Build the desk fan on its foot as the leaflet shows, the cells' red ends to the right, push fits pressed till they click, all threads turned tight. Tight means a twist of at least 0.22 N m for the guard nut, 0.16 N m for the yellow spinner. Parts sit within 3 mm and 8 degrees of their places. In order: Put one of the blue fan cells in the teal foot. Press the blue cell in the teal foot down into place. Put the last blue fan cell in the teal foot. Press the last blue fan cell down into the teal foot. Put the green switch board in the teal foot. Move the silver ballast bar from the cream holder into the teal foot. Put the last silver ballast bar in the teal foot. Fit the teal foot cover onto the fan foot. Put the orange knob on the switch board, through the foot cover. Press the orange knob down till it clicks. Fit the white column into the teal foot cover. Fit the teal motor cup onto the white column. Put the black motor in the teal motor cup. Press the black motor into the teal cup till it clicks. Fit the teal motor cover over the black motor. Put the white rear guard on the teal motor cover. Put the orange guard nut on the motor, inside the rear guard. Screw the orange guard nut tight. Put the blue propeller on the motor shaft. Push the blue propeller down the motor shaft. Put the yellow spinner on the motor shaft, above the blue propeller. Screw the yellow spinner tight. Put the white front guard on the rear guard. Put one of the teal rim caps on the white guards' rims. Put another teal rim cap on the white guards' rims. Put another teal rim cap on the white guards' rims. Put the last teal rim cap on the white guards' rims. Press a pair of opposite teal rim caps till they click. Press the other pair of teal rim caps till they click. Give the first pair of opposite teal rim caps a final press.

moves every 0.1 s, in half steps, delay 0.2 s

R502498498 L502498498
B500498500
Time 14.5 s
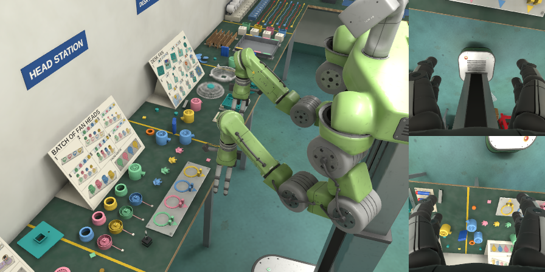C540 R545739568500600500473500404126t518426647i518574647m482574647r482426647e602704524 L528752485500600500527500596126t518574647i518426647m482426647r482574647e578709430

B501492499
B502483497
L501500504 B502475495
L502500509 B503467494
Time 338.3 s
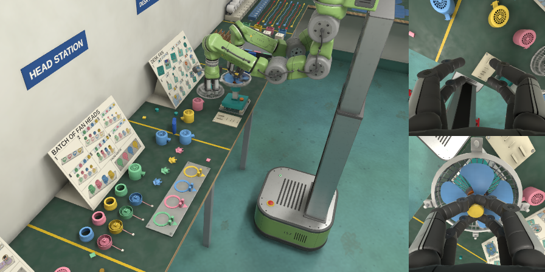C540 R550757678503600501409504458000t518493644i518502643m482505646r482495646e622717678 L515750625500600500487500599039t518528646i518473647m482472646r482528647e586704599

R504498499502500500500i500461465m500454456r500546457
R505498497504500501500t500529479
R505500495506500501500m500453456
R506500493506500501500
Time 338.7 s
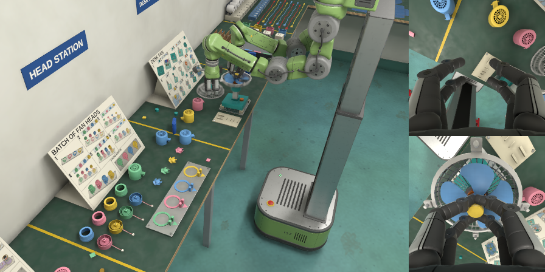C540 R550757678503600502409503458000t519493643i518502643m482505646r482495646e622717678 L516750625500600500487500599039t518528646i518473647m482472646r482528647e587704599

R507500493506500501500i500460465
R507500493506500501500t500530479r500547457
R506500493505500503500m500452456
R506500493505500503500
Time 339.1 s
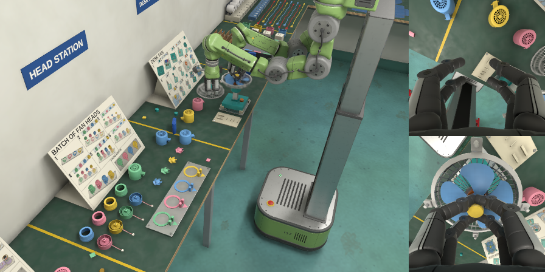C540 R551758676501600506409504458000t519493643i518502643m482505646r482495646e624718676 L516750625500600500487500599039t518528646i518473647m482472646r482528647e587704599

R506500493506500501500
R505498495
R505498497504500501500
hold
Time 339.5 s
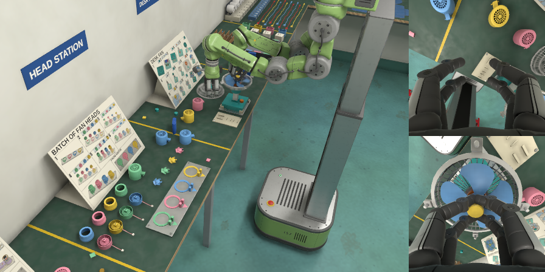C540 R551759675500600510409504458000t519493643i518502643m482505646r482495646e625719675 L516750625500600500487500599039t518528646i518473647m482472646r482528647e587704599

R504496499
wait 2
Rt499529480i500461467m500454458r500546459
Rt500518489i500474482m500467475r500532476
Rt500500499i500500499m500495495r500505495
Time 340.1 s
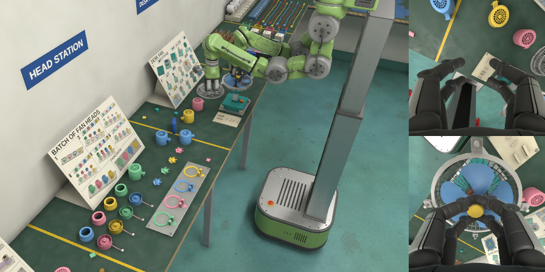C540 R552759674499599511409504458000t519493643i518502643m482505646r482495646e626719675 L515750625500600500487500599039t518528646i518473647m482472646r482528647e587704599

Rt500489503i500516503m500513500r500487500
R502496500t500489503i500518504m500515500r500485501
Ri500520505m500516501r500485502
Ri500511502m500509501r500491501
